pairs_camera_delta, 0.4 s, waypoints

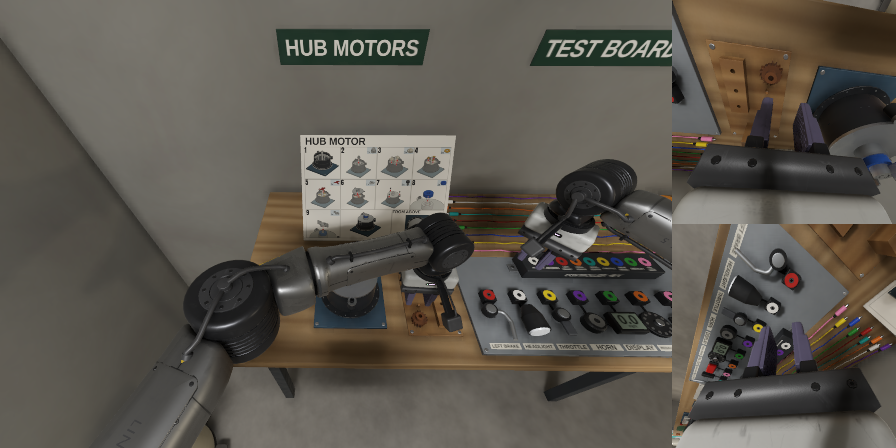R 399 64 534, 0 70 72, -71 -51 49, 22. L 173 150 560, -1 70 72, -100 -5 4, 28. Base. Head 0 46. Camera 612, 0 -70 -72

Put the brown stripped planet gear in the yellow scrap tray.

R: position x=+0 y=+0 z=+0 rotation rx=+0.0 ry=+0.2 rz=+0.3 | L: position x=+20 y=+39 z=+27 rotation rx=+0.1 ry=-1.6 rz=-2.3 | base forward=+0 left=-1 turn_left=+0.0
